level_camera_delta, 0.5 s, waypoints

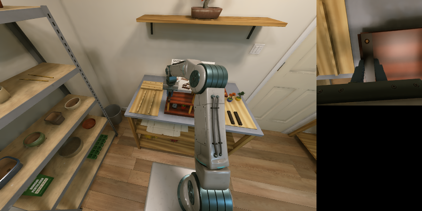R 92 557 648, 1 100 10, 99 0 -17, 21. Base. Camera 722, 0 72 69, 100 0 0

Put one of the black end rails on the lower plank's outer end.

R503512503499500500479 B500500500
